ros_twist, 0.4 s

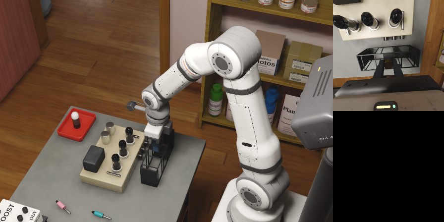R 421 -105 944, 0 0 -100, 10 -99 0, 24. Base. Camera -14 794 2162, 28 -62 -73, -91 -41 0

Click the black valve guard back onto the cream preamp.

twist: {linear: {x: 0.002, y: 0.001, z: 0.112}, angular: {x: 0.00, y: 0.00, z: 0.00}}
gripper: {position: 0.000}
cmd_vel: {linear: {x: 0.000, y: 0.000}, angular: {z: 0.000}}
